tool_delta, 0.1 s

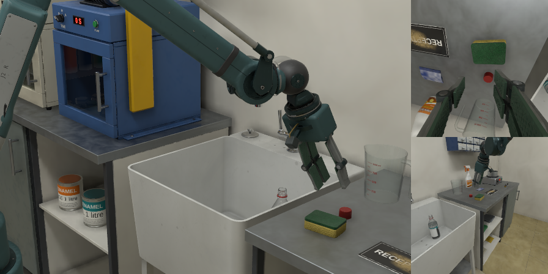R 326 656 1527, 40 91 11, -68 21 70, 62. Camera 1128, 0 34 94, 100 0 0

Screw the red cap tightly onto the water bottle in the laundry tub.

R466513529499497462500
